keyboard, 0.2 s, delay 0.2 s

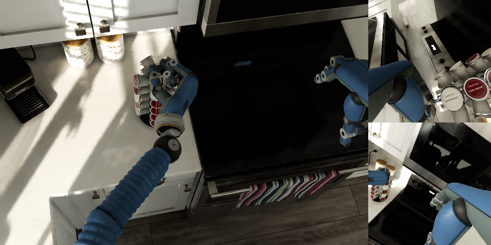R 469 1031 504, 0 100 0, -20 0 98, 154, tips 26 -17 196, 37 167 199, 7 168 200, -22 168 194. L 9 1256 737, -53 16 83, -84 6 -55, 3, tips 25 -54 197, 29 -93 200, 11 -72 101, -19 -69 90. Camera 1603, 6 92 40, 100 -7 0

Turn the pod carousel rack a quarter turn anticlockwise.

L> q8 x3
